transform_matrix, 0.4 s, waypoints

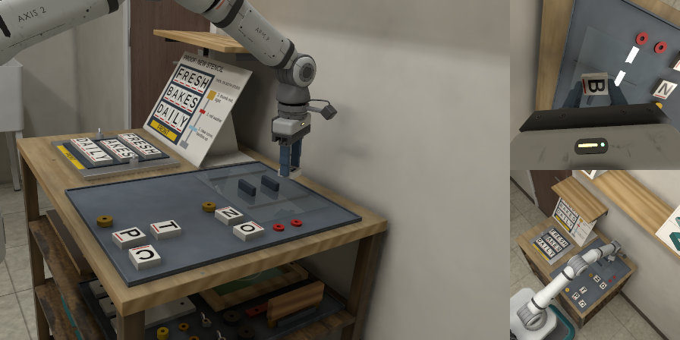R 768 -57 90, 7 -2 -100, -92 -39 -6, 47. Base. Camera 72 -747 434, 61 71 -35, 78 -62 9
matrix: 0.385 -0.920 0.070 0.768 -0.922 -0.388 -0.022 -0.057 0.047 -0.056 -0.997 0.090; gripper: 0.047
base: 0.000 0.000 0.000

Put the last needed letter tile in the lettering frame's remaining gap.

matrix: 0.834 -0.550 0.049 0.725 -0.550 -0.835 -0.006 0.049 0.045 -0.022 -0.999 0.090; gripper: 0.039
